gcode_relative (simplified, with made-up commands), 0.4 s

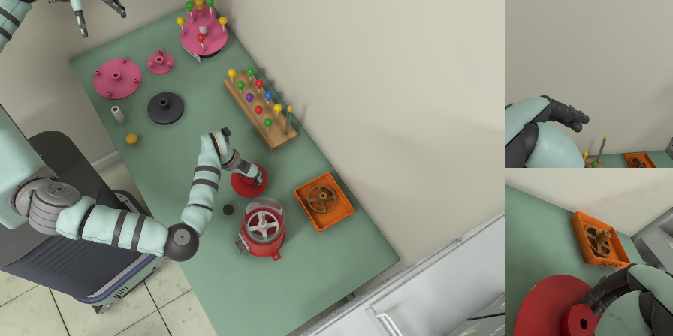R 524 -396 59, 0 -1 -100, 46 -89 1, 30, tips 13 17 104, 18 59 105, 3 59 105. L 405 -27 523, -6 -85 -53, -100 8 -2, 81, tips 13 10 103, 18 -89 104, 3 -89 105. Camera 201 -787 1335, 25 30 -92, 75 -66 0

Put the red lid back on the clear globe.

T1 G91 G1 X-4.5 Y-8.5 Z89.3 A0.0 B0.0 C0.0 S14.6
